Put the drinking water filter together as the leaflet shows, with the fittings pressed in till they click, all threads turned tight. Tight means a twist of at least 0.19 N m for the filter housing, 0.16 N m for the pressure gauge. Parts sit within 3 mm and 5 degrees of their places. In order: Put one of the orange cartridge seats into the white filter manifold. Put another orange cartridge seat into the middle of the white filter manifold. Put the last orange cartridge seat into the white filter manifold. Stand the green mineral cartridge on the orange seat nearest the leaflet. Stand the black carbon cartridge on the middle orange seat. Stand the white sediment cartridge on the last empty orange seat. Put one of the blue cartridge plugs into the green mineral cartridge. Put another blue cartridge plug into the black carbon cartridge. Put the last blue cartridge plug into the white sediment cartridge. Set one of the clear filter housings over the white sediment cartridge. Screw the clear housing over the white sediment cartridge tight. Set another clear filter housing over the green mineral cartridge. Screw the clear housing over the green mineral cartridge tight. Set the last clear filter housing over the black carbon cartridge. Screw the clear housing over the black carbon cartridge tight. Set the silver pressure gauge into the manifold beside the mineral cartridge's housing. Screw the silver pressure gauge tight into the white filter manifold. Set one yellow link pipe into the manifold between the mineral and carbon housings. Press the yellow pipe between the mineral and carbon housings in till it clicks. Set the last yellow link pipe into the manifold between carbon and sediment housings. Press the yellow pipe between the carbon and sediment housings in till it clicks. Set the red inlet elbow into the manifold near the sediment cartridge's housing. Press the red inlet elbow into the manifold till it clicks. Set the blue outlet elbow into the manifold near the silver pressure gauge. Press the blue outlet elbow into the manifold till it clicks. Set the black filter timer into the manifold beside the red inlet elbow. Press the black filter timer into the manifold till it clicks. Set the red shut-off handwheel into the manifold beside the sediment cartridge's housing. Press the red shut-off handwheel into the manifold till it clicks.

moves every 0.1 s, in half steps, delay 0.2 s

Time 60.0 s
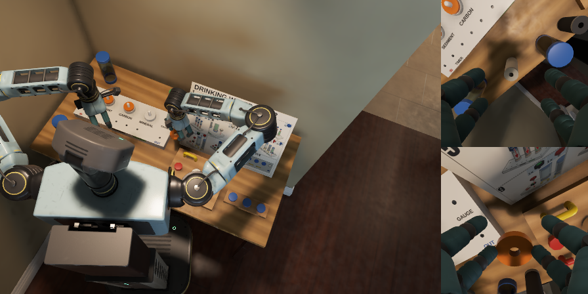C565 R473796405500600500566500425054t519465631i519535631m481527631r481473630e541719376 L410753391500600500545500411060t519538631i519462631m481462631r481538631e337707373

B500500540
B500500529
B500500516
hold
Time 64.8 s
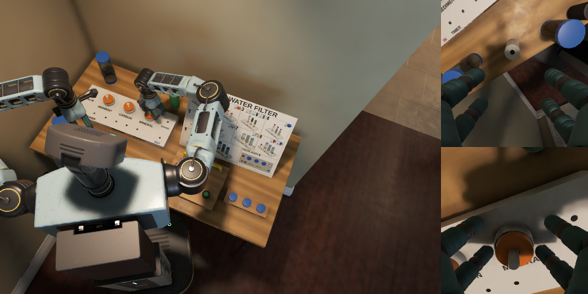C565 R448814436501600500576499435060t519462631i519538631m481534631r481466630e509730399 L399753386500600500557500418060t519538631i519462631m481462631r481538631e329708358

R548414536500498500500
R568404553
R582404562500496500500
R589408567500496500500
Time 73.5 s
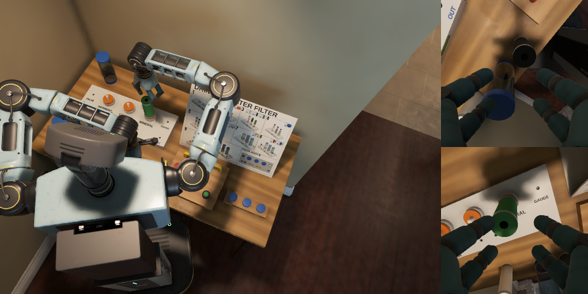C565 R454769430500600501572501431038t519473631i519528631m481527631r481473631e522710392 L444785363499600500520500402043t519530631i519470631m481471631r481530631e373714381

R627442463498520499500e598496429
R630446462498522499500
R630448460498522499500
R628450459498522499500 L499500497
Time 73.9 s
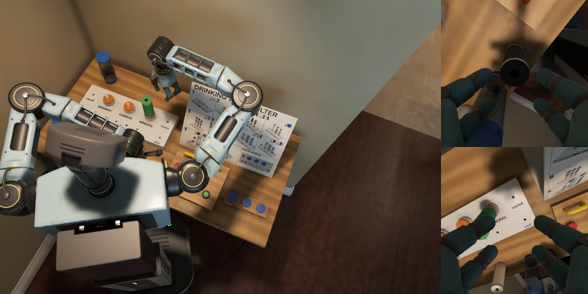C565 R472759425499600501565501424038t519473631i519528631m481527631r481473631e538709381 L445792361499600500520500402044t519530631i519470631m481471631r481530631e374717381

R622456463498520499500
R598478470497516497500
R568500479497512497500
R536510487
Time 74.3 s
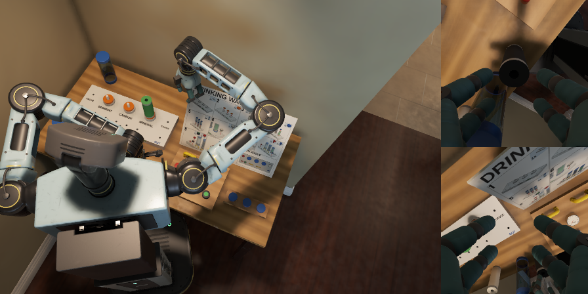C565 R494751419499600501555501416038t519473631i519528631m481527631r481473631e550714368 L445792361500600500520500402044t519530631i519470631m481471631r481530631e374717381

R516508494
hold
hold
hold
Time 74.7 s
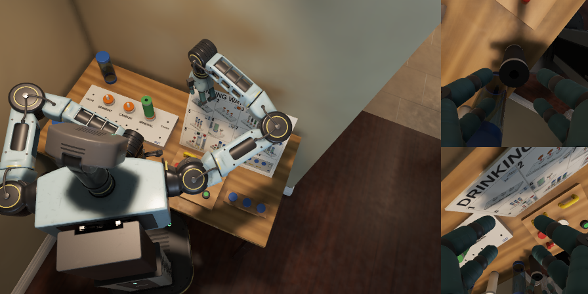C565 R499753417500600500552500415038t519473631i519528631m481527631r481473631e552716366 L445792361500600500520500402044t519530631i519470631m481471631r481530631e374717381

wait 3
R497500497
hold
hold
R497498497
hold
hold
L499516497
L501536498
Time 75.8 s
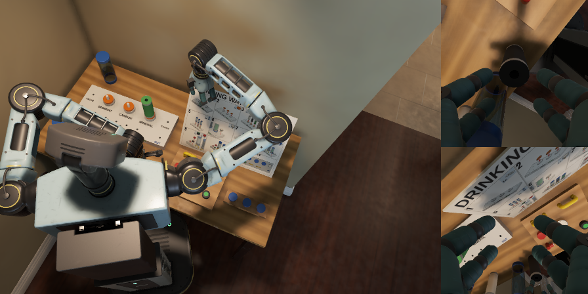C565 R499753417500600500552500415038t519473631i519528631m481527631r481473631e552716366 L445792361499600500520500402044t519530631i519470631m481471631r481530631e374717381

L501554498
L499564497
L499562497
L498554499501500498500
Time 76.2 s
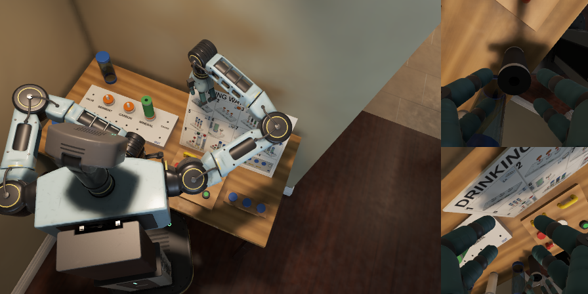C565 R499753417500600500552500415038t519473631i519528631m481527631r481473631e552716366 L445801361499600500520500402044t519530631i519470631m481471631r481530631e376720382

L499536497
hold
hold
hold
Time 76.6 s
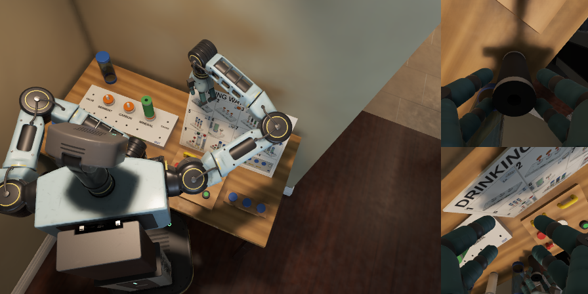C565 R499753417500600500552500415038t519473631i519528631m481527631r481473631e552716366 L445807361500600500520500402044t519530631i519470631m481471631r481530631e377724382

hold
hold
hold
L497500497
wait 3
Lt500495500i500505500m500506500r500494500
hold
Lt500495500i500505500
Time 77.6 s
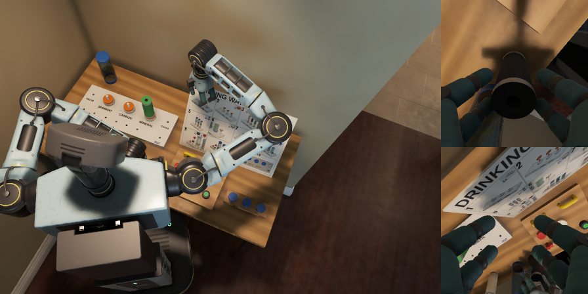C565 R499753417500600500552500415038t519473631i519528631m481527631r481473631e552716366 L445807361500600500520500402043t519530631i519470631m481471631r481530631e377724382

Lt500495500i500505500m500506500r500494500
Lt500495500i500505500m500506500r500494500
Lt500495500i500505500m500506500r500494500
Lt500495500i500505500m500506500r500494500
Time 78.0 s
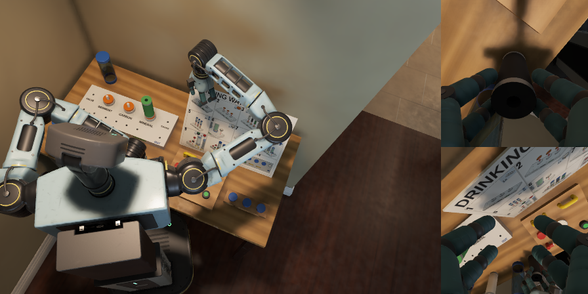C565 R499753417500600500552500415038t519473631i519528631m481527631r481473631e552716366 L445807361500600500520500402031t519523631i519476631m481478631r481523631e377724382

Lt500495500i500505500m500506500r500494500
Lt500501500i500499500m500501500r500494500
L499496497t500495498i500509497m500509496r500491496
L498480499t500489495i500518493m500518492r500483492
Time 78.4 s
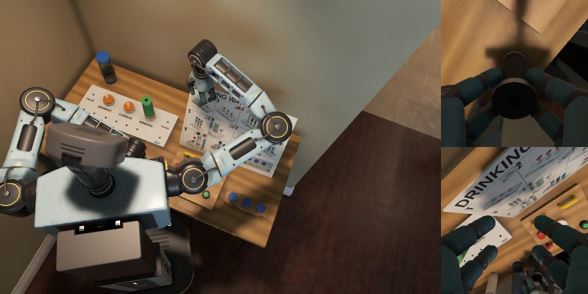C565 R499753417500600500552500415038t519473631i519528631m481527631r481473631e552716366 L445807361500600500520500402023t519519631i519480631m481482632r481517632e377724382

L498458499t500486495i500522491m500522490r500480490
L498430499t500490497i500517494m500517493r500485494
L497404503m500517493r500485494
L492386518500498500500t500489496i500519492m500519491r500483492
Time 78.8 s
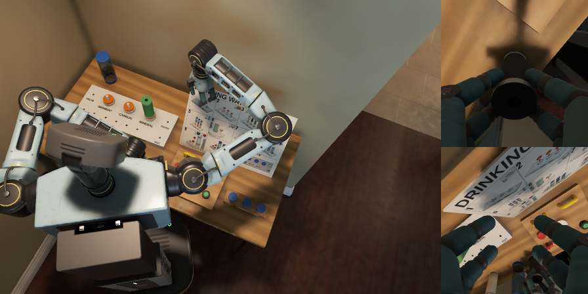C565 R499753417500600500552500415038t519473631i519528631m481527631r481473631e552716366 L445801361500600500520500402019t519517630i519482631m481484631r481515631e376721382

L487378536500496500500t499487495i500521491m500521490r500480491
L477390564500492500500t499486494i500523490m500523489r500478489
L471408588500490500500
L463436611499486502500
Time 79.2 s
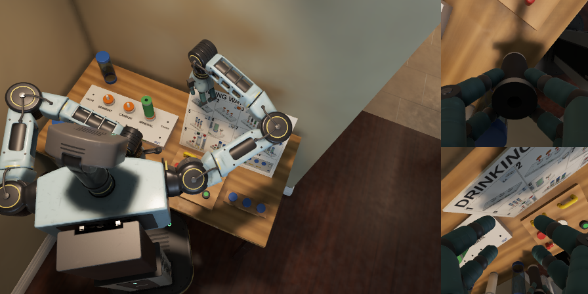C565 R499753417500600500552500415038t519473631i519528631m481527631r481473631e552716366 L444785365500600500521500402019t519517630i519482630m481485630r481515631e370714380

L460460624499486502500r500479490
L458478632500484500500e468500493
L458490634502484501500
L457494636502484501500
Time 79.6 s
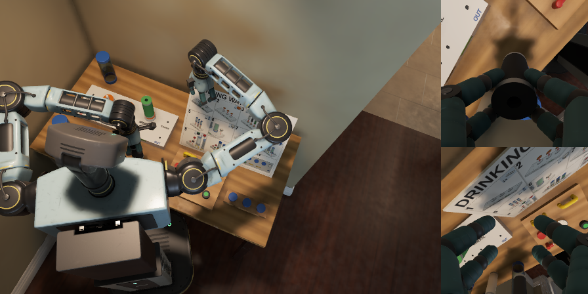C565 R499753417500600500552500415038t519473631i519528631m481527631r481473631e552716366 L439775383500600499528499404018t519517630i519482630m481485630r481514630e362712379

L455498635502484501500
L455498635502484501500
L455498635502484501500
L457498636502484501500
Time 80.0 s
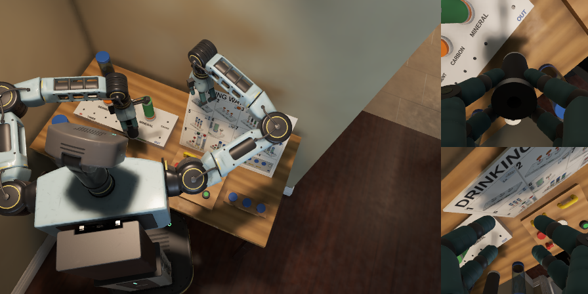C565 R499753417500600500552500415038t519473631i519528631m481527631r481473631e552716366 L431774408500600499537499407018t519517630i519482630m481485630r481514630e361714379

L458500634504484500500
L457506630504486500500
L461514620504486500500
L470530585
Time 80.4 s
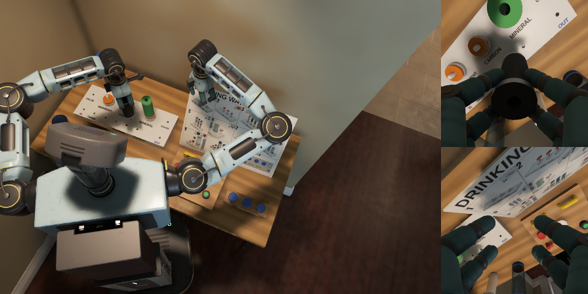C565 R499753417500600500552500415038t519473631i519528631m481527631r481473631e552716366 L425774430501600499545499411018t519517630i519482630m481485630r481514630e366717381

L482542547
L493536517
L497522503
L498508499502500501500
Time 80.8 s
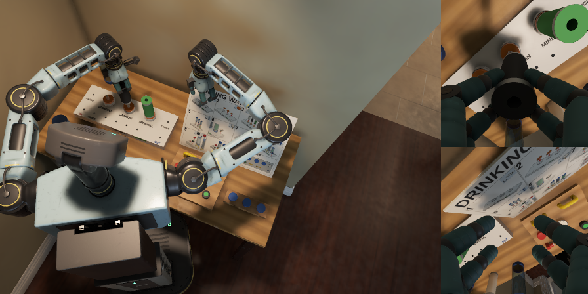C565 R499753417500600500552500415038t519473631i519528631m481527631r481473631e552716365 L422779441500600499549499413018t519517630i519482630m481485630r481514630e372721382

hold
hold
L499498497
L499504497
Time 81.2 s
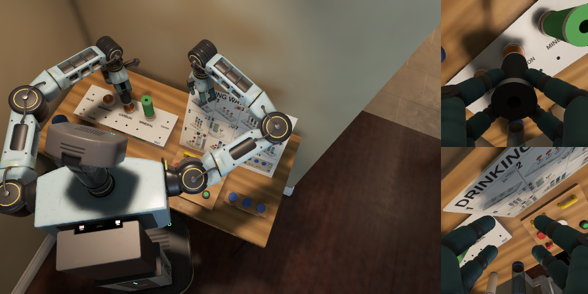C565 R499753417500600500552500415038t519473631i519528631m481527631r481473631e552716365 L422781441500600500549500413018t519517630i519482630m481485630r481514630e372722382

L499516497503500499500
L497528497
L496534498
L497536497503500499500
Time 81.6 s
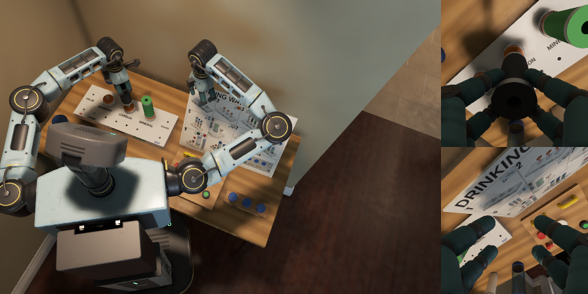C565 R499753417500600500552500415038t519473631i519528631m481527631r481473631e552716366 L422783441500600501549500413018t519517630i519482630m481485630r481514630e372723382

L497536497
L499534497
L499530497
L499522497
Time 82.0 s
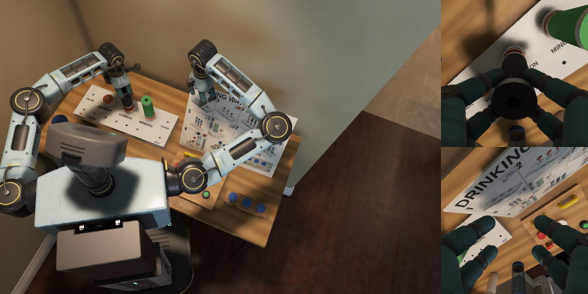C565 R499753417500600500552500415038t519473631i519528631m481527631r481473631e552716366 L421789441501600501549501413018t519517630i519482630m481485630r481514630e372726382

hold
hold
hold
Lt499490497i501518493m501517493r501484493
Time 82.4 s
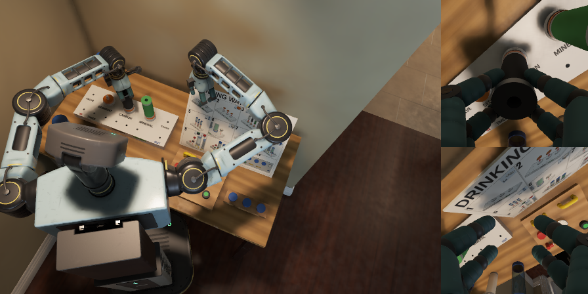C565 R499753417500600500552500415038t519473631i519528631m481527631r481473631e552716365 L422792441501600502549501413018t519517630i519482630m481485630r481514630e372727382

Lt500497499i500506498m500506498r500494498
L497500497500498500500t500501500i500499500m500499500r500501500
Lt500503500i500497500m500497500r500503500
Lt500505500i500495500m500495500r500505500
L499496497t500512500i500489500m500486500r500515500
L499480497t499513501i500487500m500486500r500516500
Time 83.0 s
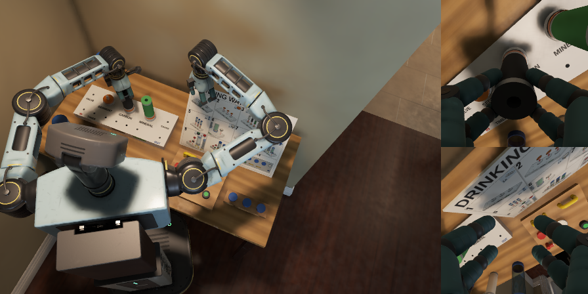C565 R499753417500600500552500415038t519473631i519528631m481527631r481473631e552716366 L421792441500600501550501413028t519522630i519478631m481480631r481519631e372727382

L497458497t499507501i500493500m500491500r500510500
L496426489i500498500m500497500r500503500
L490406478t500499500
L475416446e441446485
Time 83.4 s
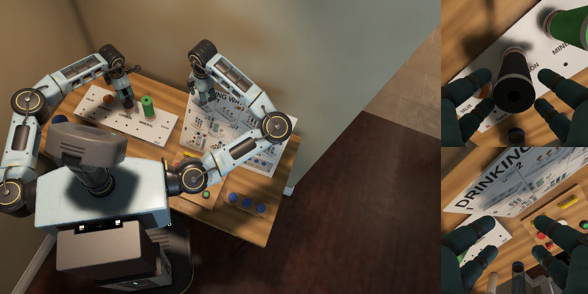C565 R499753417500600500552500415038t519473631i519528631m481527631r481473631e552716366 L421787441501600502550501413046t518531631i519469631m481470631r481531631e371725382

L460442411
L448470384498498499500
L442486371
L442496366496498500500
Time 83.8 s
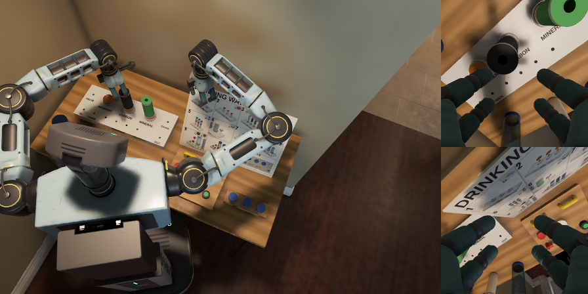C565 R499753417500600500552500415038t519473631i519528631m481527631r481473631e552716366 L417776430501600503550502413045t518530631i519470631m481470631r481530631e358716379

L442498366
L442500366495498502500
L442502366
L444508367
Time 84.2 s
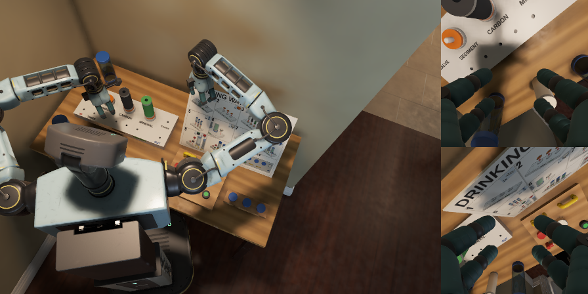C565 R499753417500600500552500415038t519473631i519528631m481527631r481473631e552716365 L407775410501600502551501414044t518530631i519470631m481470631r481530631e341714370

L445518374496498500500e427502436
L458552401
L472582434
L487592464
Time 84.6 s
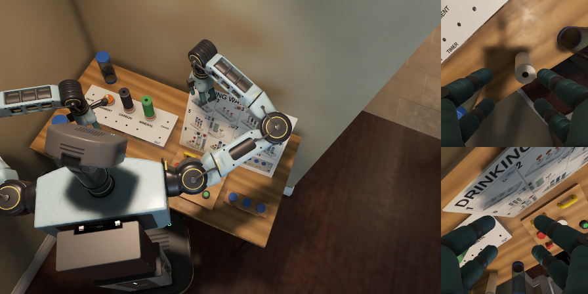C565 R498753417500600500552500415038t519473631i519528631m481527631r481473631e552716366 L399778390500600501551501414044t518530631i519470631m481470631r481530631e328715360

L494578484
L499550493
hold
R499498497
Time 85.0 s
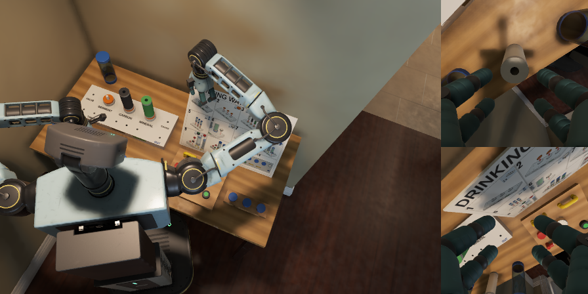C565 R499753417500600500552500415038t519473631i519528631m481527631r481473631e552716366 L397792386500600500552500414044t518530631i519470631m481470631r481530631e327720360

hold
hold
hold
L500516500
L500534500
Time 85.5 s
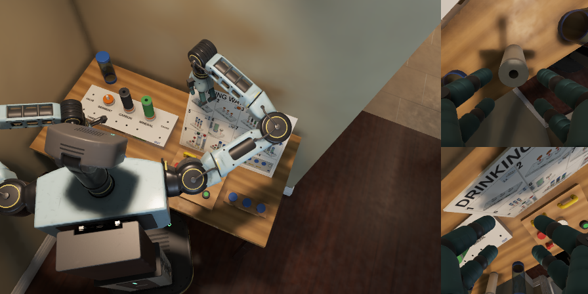C565 R498753417500600500552500415038t519473631i519528631m481527631r481473631e552716366 L397792386500600500552500414044t518530631i519470631m481470631r481530631e327721360

L500554500
L501564498
L501564498
L499554497
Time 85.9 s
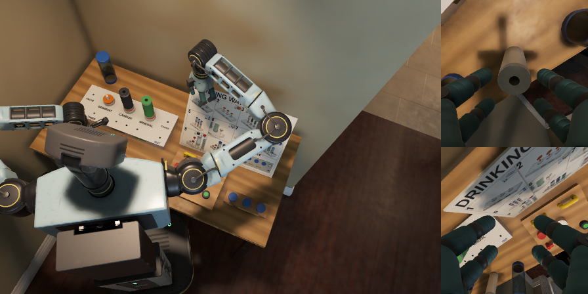C565 R498753417500600500552500415038t519473631i519528631m481527631r481473631e552716366 L397801386500600499552499414044t518530631i519470631m481470631r481530631e328724362

L499536497
hold
hold
hold
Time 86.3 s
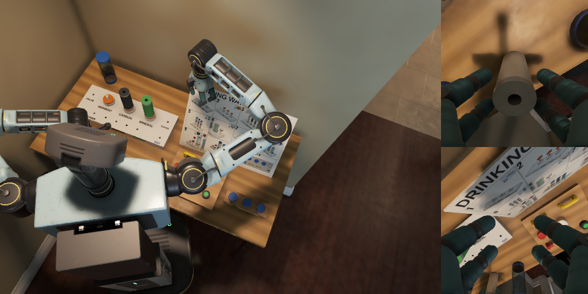C565 R498753417500600500552500415038t519473631i519528631m481527631r481473631e552716366 L397807386500600499552500414044t518530631i519470631m481470631r481530631e329728363

hold
Lt500495500i500505500m500505500r500495500
L498500499500498500500
Lt500495500
Lt500495500i500505500m500505500r500495500
Lt500495500i500505500m500505500r500495500
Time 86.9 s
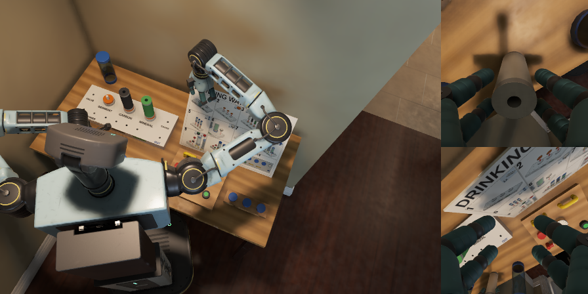C565 R499753417500600500552500415038t519473631i519528631m481527631r481473631e552716366 L397807386500600499552500415036t518526631i519474631m481474631r481526631e329728363

Lt500495500m500505500
Lt500495500i500504500m500505500r500496500
Lt500495500i500504500m500505500r500496500
Lt500495500i500504500m500505500r500496500
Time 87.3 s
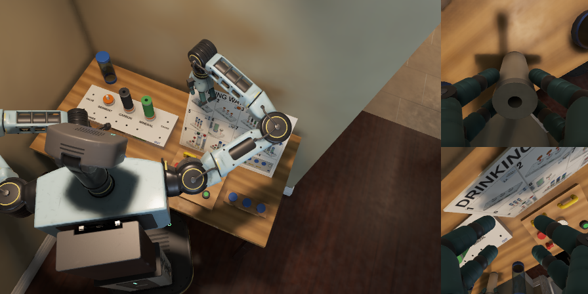C565 R499753417500600500552500415038t519473631i519528631m481527631r481473631e552716366 L397807386500600499552499415025t518520631i519478631m481479631r481521631e329728363

L499496497t501500500i500505500m500500501r500496500
L499482497t500501500i500499500m500499500r500496500e502482501
L501462498t500499500i500501500m500501500r500499500e495478496
L501434503t500492498i500510497m500511497r500491497e496466494
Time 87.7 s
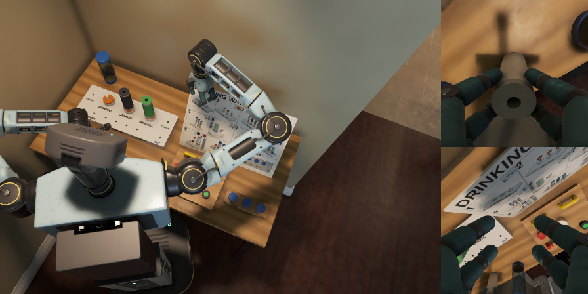C565 R498753417500600500552500415038t519473631i519528631m481527631r481473631e552716366 L397807386500600499552500415022t519518631i519481631m481481632r481518631e329727363

L500414511500498500500t500487495i500518493m500519493r500484493e495462491
L500408541500494500500t500486494i500521491m500521491r500481491
L499416574500490500500t499486494i500521491m500521490r500480491
L501434603500486500500t499485494i500523490m500523489r500478490
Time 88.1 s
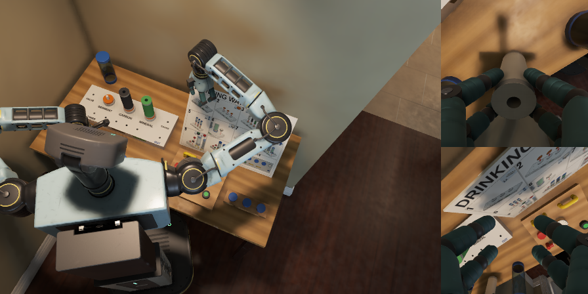C565 R498753417500600500552500415038t519473631i519528631m481527631r481473631e552716366 L397794389500600500553500415017t519515630i519482631m481483631r481516630e328721362

L501448620500482500500
L502460627502482501500r500479490
L501464629502480501500
L500466631502482501500
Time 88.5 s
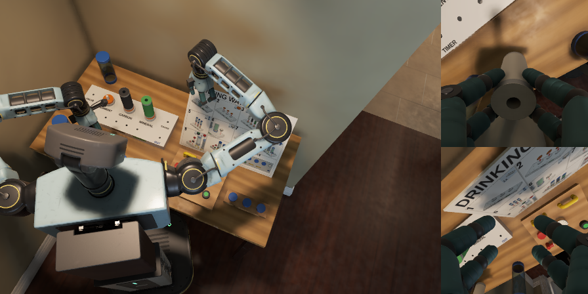C565 R498753417500600500552500415038t519473631i519528631m481527631r481473631e552716366 L398786404500600499559499420016t519515630i519483631m481484631r481515630e334719366

L500466631503480499500
L500466633503482499500
L500468631503480499500
L501476629504482502500
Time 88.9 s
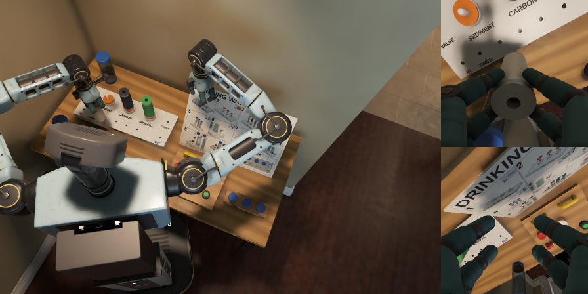C565 R499753417500600500552500415038t519473631i519528631m481527631r481473631e552716366 L398779428500600499569499427016t519515630i519483631m481484631r481515630e345718374

L500488617504482502500
L499510582
L499530543
L498532514
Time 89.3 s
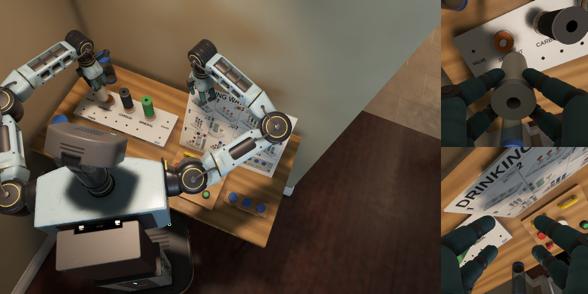C565 R499753418500600500552500415038t519473631i519528631m481527631r481473631e552716366 L399777448501600499575499434016t519515630i519483631m481484631r481515630e362720380

hold
Lt499490497i500516494m500516494r500486495
hold
Lt499490496m500516493
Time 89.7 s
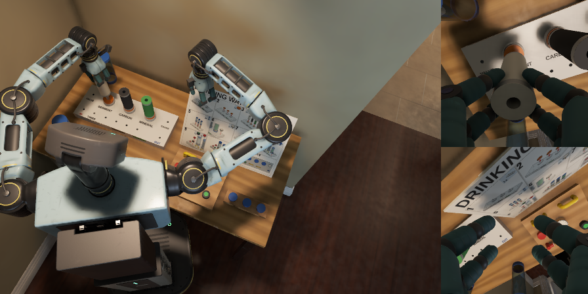C565 R498753417500600500552500415038t519473631i519528631m481527631r481473631e552716366 L399781450500600500576500435016t519515630i519483631m481484631r481515630e364723381

hold
L497506497
L499518497
L499528497
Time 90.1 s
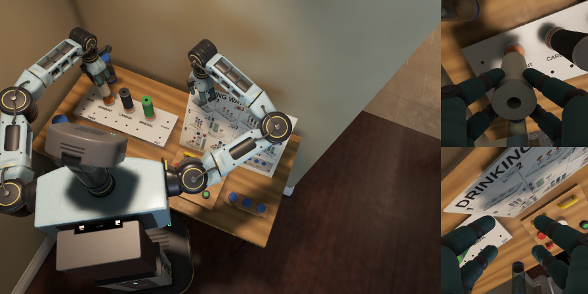C565 R499753417500600500552500415038t519473631i519528631m481527631r481473631e552716366 L399781450500600500576500435017t519516631i519483631m481483631r481516630e364723381

L499534497
L499536497
L499536497
L499534497
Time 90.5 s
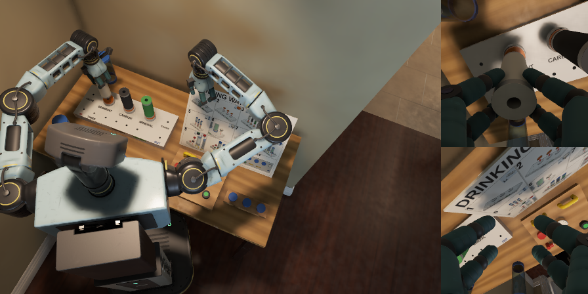C565 R499753417500600500552500415038t519473631i519528631m481527631r481473631e552716366 L399786450500600500576500435017t519516631i519483631m481483631r481516630e364725381

L497530497
L497522497
L497512497
hold
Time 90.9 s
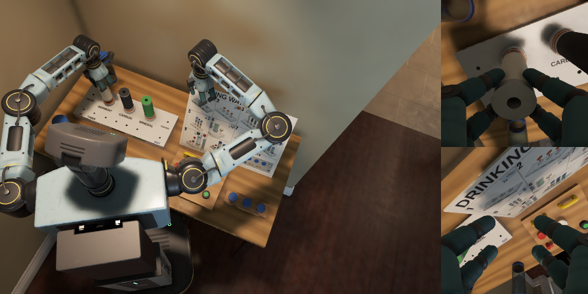C565 R499753417500600500552500415038t519473631i519528631m481527631r481473631e552716366 L399791450500600500576500435017t519516631i519483631m481483631r481516630e365728381

hold
Lt500495498i500508497m500508497r500492497
L499502497t500500501i500501500m500501500r500501500
L499502497500498500500t500502500i500498500m500498500r500502500
Lt500504500i500496500m500496500r500504500
Lt500511500i500489500m500489500r500510500
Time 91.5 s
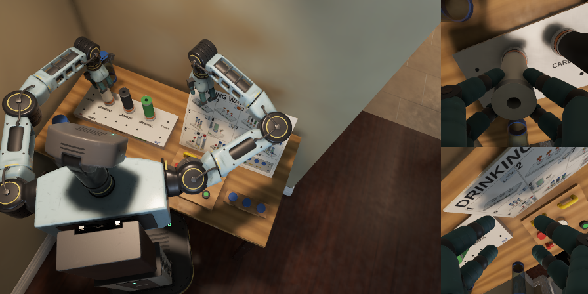C565 R499753417500600500552500415038t519473631i519528631m481527631r481473631e552716366 L399792450500600500576500435020t519517631i519481631m481482631r481517631e365728381

L497498497t499514500i500486500m500486500r500514500
L497478497t499510500i500491500m500490500r500511500
L498454495t500504500i500496500m500496500r500505500
L501420492500498500500
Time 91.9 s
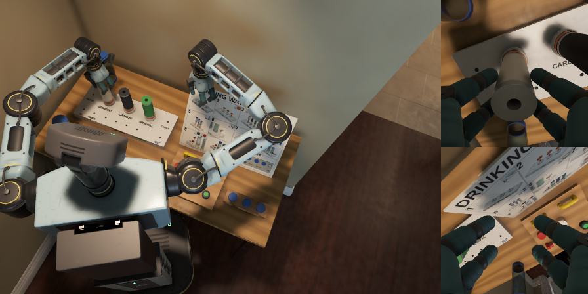C565 R499753418500600500552500415038t519473631i519528631m481527631r481473631e552716366 L399792450500600500576500435044t519530631i519470631m481470631r481529631e365728381

L510398482500494500500i500501500e497444497
L533406458500480500500
L558434427500464500500
L577466402500452500500
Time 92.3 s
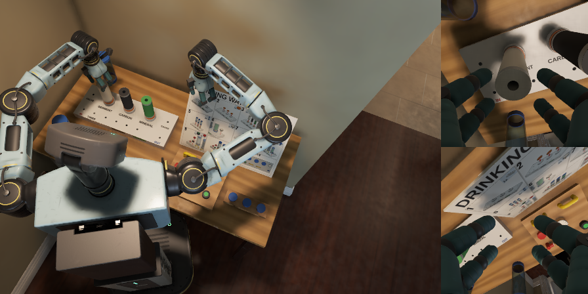C565 R499753417500600500552500415038t519473631i519528631m481527631r481473631e552716366 L400780449500600500578500437045t519530631i519469631m481470631r481530631e363720380

L586484391498446499500
L590494386499442497500
L591498385499442497500
L592500383498442499500
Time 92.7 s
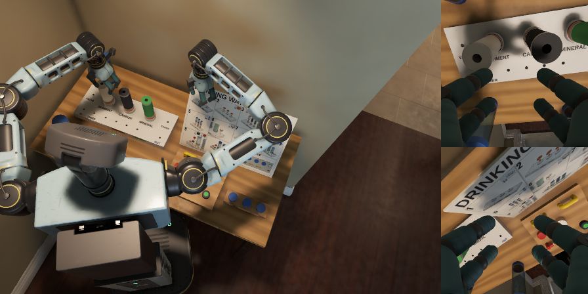C565 R499753417500600500552500415038t519473631i519528631m481527631r481473631e552716366 L412774435499600501591501458044t519530631i519470631m481470631r481530631e359715378

L590506386498442499500
L581528398498448499500
L567560416498458499500
L544594443498472499500
